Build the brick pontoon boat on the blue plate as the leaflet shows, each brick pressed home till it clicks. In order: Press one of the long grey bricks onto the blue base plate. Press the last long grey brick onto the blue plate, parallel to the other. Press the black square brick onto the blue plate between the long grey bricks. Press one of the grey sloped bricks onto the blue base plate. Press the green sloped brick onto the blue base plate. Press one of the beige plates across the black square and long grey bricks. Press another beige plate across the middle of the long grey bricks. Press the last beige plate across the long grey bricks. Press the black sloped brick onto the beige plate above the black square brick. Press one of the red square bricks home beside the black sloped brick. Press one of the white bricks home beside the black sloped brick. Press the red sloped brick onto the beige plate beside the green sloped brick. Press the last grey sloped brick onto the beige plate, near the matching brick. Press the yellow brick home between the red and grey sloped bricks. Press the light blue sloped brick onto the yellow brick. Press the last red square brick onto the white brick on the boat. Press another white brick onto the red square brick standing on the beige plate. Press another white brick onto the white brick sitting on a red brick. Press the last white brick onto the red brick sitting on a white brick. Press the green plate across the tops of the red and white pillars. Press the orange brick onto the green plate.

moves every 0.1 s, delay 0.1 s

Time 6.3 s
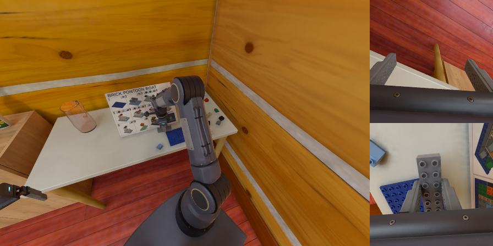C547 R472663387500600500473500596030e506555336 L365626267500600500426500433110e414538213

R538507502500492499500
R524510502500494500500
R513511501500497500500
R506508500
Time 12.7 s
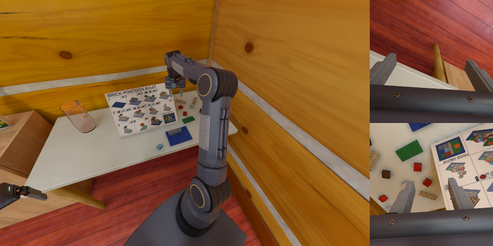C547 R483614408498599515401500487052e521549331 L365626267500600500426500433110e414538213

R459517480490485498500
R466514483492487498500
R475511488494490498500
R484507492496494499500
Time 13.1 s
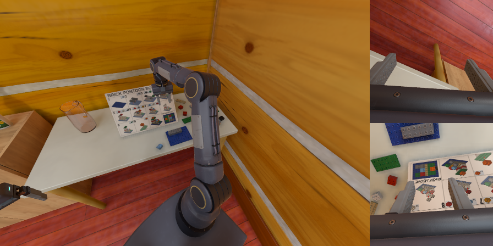C547 R468621401500600502406501467052e513554336 L365626267500600500426500433110e414538213

R491503495
hold
hold
hold
R501497499 L501498499
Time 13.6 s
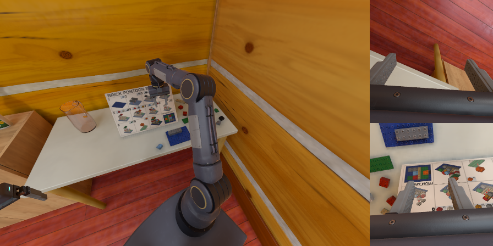C547 R465622400500600500406500465052e511555337 L365626267500600500426500433110e414538213

R501491499e502494502 L501492499e500492501
R501483499e501485503 L500483500e500483502
R501476500e500480501 L500476500e500478501
R500474499e499480501 L500474499e501479500
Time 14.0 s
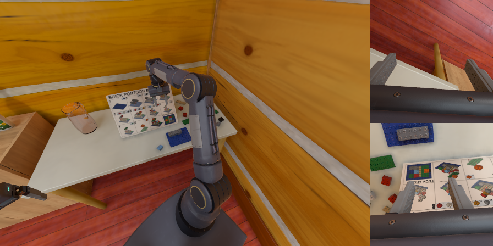C547 R465621400500600500406500465052e512555337 L365625267500600500426500433110e415538212

R500476499e499480501 L500476499e500479500
R501479499e499480501 L501479499e500479500
R501478499e499479501 L501479499e500479501
R501480499e499480501 L500480499e499480501
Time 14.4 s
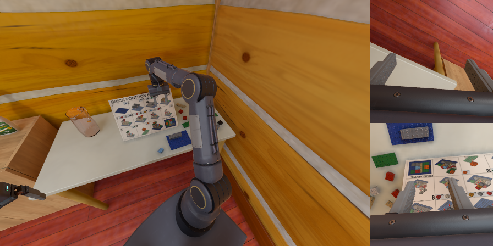C547 R465620400500600500406500465052e512556337 L365624267500600500426500433110e415539212

R500486499e499482502 L500486499e498481503
R500494499e499490502
hold
hold
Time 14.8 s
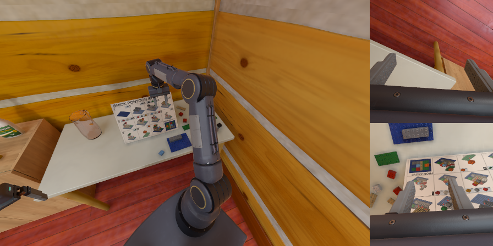C547 R465622400500600500406500465052e512555338 L365626267500600500426500433110e414538213

L501498499
hold
B501500500
B507500500
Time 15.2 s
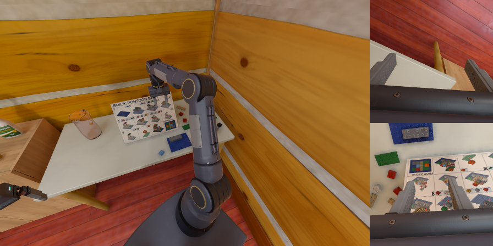C547 R465622400500600500406500465052e512555337 L365626267500600500426500433110e415538213

B518501500
B531501500
B543502500
B551502500
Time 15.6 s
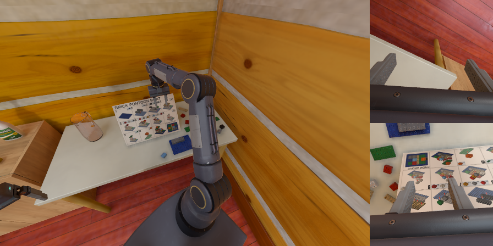C547 R465622401500600500406500465052e511555338 L365626267500600500426500433110e414538214

B558502500
B560502500
B561502500
B561502500
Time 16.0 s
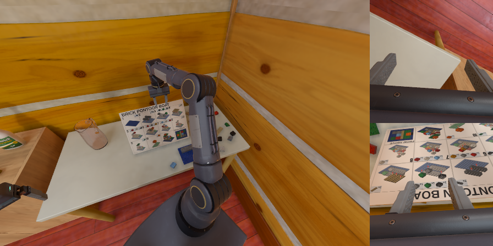C547 R465622400500600500406500465052e512555338 L365626267500600500426500433110e414538213

B557502500
B550502500
B542502501
B531501501
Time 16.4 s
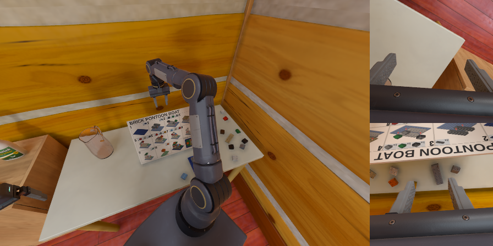C547 R466622400500600500406500465052e513555337 L366626266500600500426500433110e415538212

B519500500
hold
hold
hold
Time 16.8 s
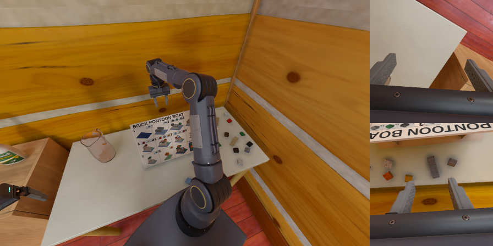C547 R466622400500600500406500465052e513555337 L366626266500600500426500433110e415538212

hold
hold
hold
hold
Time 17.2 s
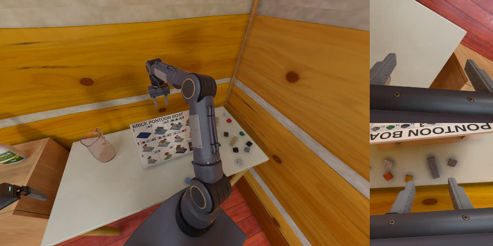C547 R465622400500600500406500465052e512555337 L365626267500600500426500433110e415538213

R501501499
R499510503
R497521507500499500500
R495534512500497500500
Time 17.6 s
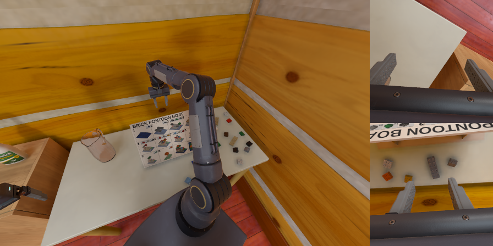C547 R465625401500600500406500465052e512556338 L365626267500600500426500433110e415538213

R494544515500496500500
R493550517500496500500
R492552517501496500500
R493555516501495500500
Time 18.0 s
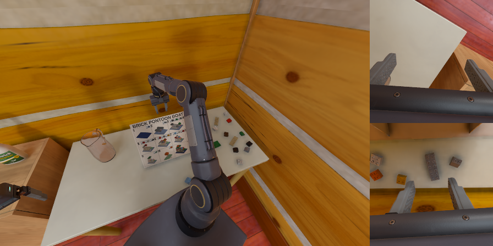C547 R462645408500600500408500460052e507565345 L365626267500600500426500433110e415538213

R494555515500494501500
R495554512500495501500
R496551508501495500500
R498546505501496500500
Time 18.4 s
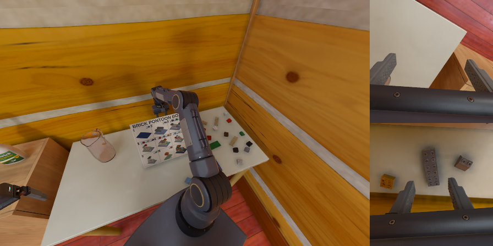C547 R459669414500600499412500453052e501580353 L365626266500600500426500433110e415538213

R499539503501496500500
R500528501
R500519500500498501500
R500510499
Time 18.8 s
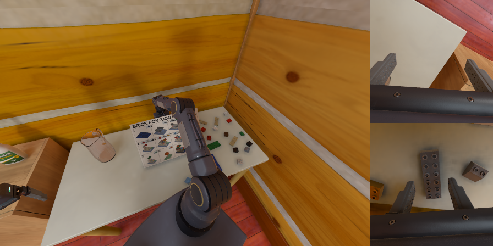C547 R459685416500600500414500448052e499591357 L365626266500600500426500433110e415538213

hold
R500498499
hold
hold
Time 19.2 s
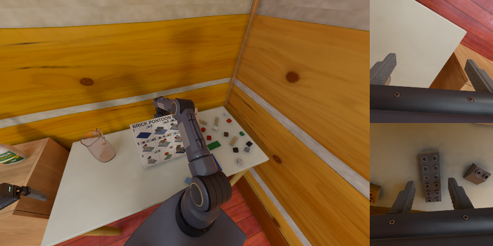C547 R459686416500600500415500448052e499593357 L365626266500600500426500433110e415538213

hold
R500507499
R500516500
R501518500
R501514499
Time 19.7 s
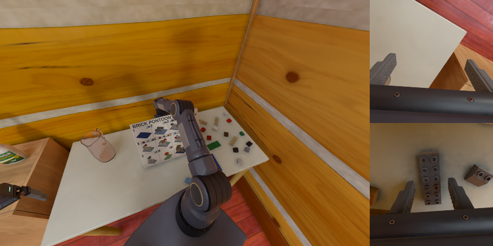C547 R458691416500600500415500448052e498597358 L365626266500600500426500433110e415538213

R501508499
hold
hold
R500499499500500500460
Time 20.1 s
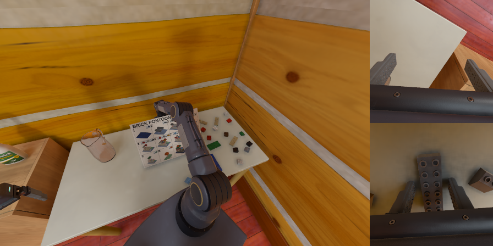C547 R459694416500600500415500448052e497598359 L365626266500600500426500433110e415538213

R500499499500500500460
R500499499500500500460
hold
R501499499500500500460
R501499499500500500469
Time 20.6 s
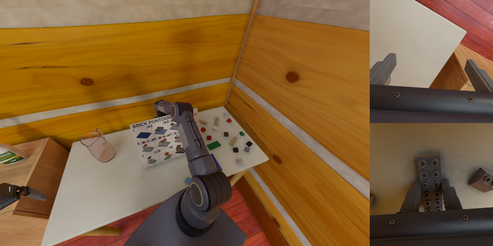C547 R458694416500600500415500448031e497599358 L365626266500600500426500433110e415538213

hold
hold
R500499499
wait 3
R501487499
R501472499501501500500
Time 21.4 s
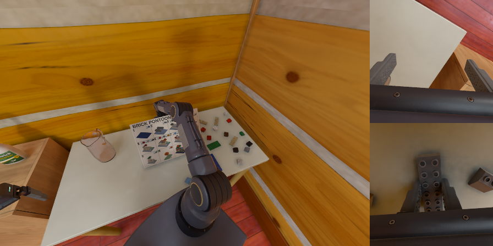C547 R459694416500600500415500448030e497599358 L365626266500600500426500433110e415538213

R500455499501504500500
R500446499500507500500
R500441499499510500500
R501439499499513500500e505476491
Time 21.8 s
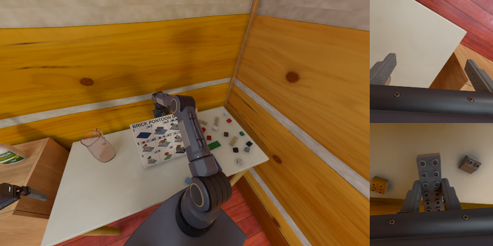C547 R458674416500600500411500454030e499587356 L365626266500600500426500433110e415538213

R501437499500515500500
R501436498500516499500
R499439495500516500500
R498441490500517500500
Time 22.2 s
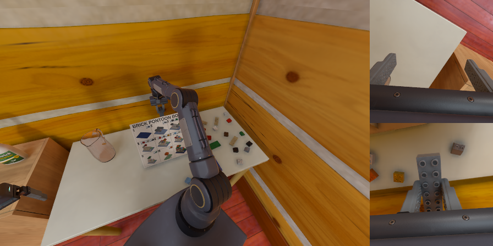C547 R458643415500600500402500479030e500574349 L365626266500600500426500433110e415538213

R497450480499516500500
R495458469499515500500
R493469457500516500500
R490479448500516500500
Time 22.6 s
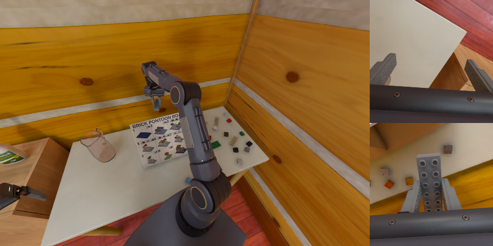C547 R456626406500600500400500500030e502564343 L365626266500600500426500433110e415538213

R488487442500516500500
R488492440500516500500
R489494439499516500500
R489495440499516500500
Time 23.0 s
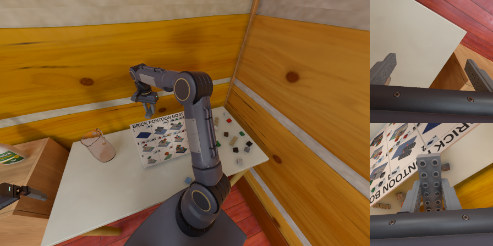C547 R450621378500600501404500527030e508547326 L365626267500600500426500433110e415538213

R488495438499517500500
R489497440499516500500
R489505444500516500500
R491515452500516500500e501495490
